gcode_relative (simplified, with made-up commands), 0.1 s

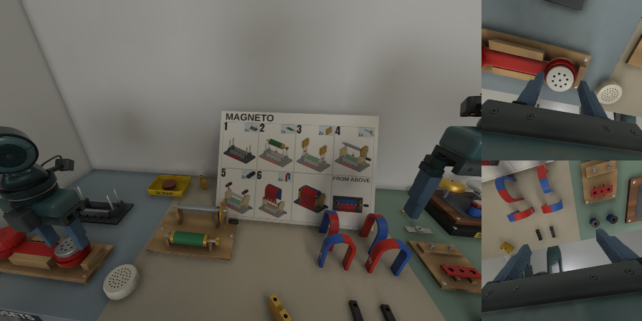R 366 -276 1031, 0 0 -100, 0 -100 0, 110. L 346 398 894, 1 0 -100, 0 -100 0, 58. Base. Camera 120 11 1232, 87 10 -49, 12 -99 0

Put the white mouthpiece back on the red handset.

T2 G91 G1 X-4.4 Y-17.1 Z1.3 A0.0 B-0.1 C4.7 S78.0
